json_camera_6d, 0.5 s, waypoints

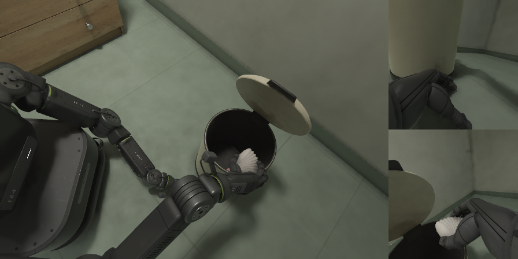R 142 86 506, 32 -40 86, 93 31 -20, 50, tips 14 10 105, 17 67 106, 3 78 105, -11 81 102, -23 77 91. L -11 302 846, 44 83 34, -85 51 -16, 81, tips 12 11 103, 18 -88 105, 3 -90 105, -10 -91 102, -24 -88 85. Camera 925, 8 -42 -90
{"right": {"position": [0.142, 0.086, 0.506], "rotation": [0.190, -0.859, -0.475, 0.929, 0.314, -0.196], "gripper": 0.050, "thumb": [0.014, 0.010, 0.105], "index": [0.017, 0.067, 0.106], "middle": [0.003, 0.078, 0.105], "ring": [-0.011, 0.081, 0.102], "little": [-0.023, 0.077, 0.091]}, "left": {"position": [-0.011, 0.302, 0.846], "rotation": [0.303, 0.216, -0.928, -0.846, 0.510, -0.157], "gripper": 0.081, "thumb": [0.012, 0.011, 0.103], "index": [0.018, -0.088, 0.105], "middle": [0.003, -0.090, 0.105], "ring": [-0.010, -0.091, 0.102], "little": [-0.024, -0.088, 0.085]}}

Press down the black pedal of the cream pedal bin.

{"right": {"position": [0.145, 0.022, 0.545], "rotation": [0.096, -0.872, -0.480, 0.969, 0.193, -0.157], "gripper": 0.036, "thumb": [0.014, 0.014, 0.105], "index": [0.017, 0.067, 0.105], "middle": [0.003, 0.074, 0.105], "ring": [-0.010, 0.080, 0.102], "little": [-0.022, 0.076, 0.091]}, "left": {"position": [-0.013, 0.304, 0.852], "rotation": [0.324, 0.198, -0.925, -0.845, 0.500, -0.189], "gripper": 0.081, "thumb": [0.012, 0.011, 0.104], "index": [0.018, -0.089, 0.105], "middle": [0.003, -0.089, 0.106], "ring": [-0.018, -0.083, 0.104], "little": [-0.029, -0.086, 0.087]}}
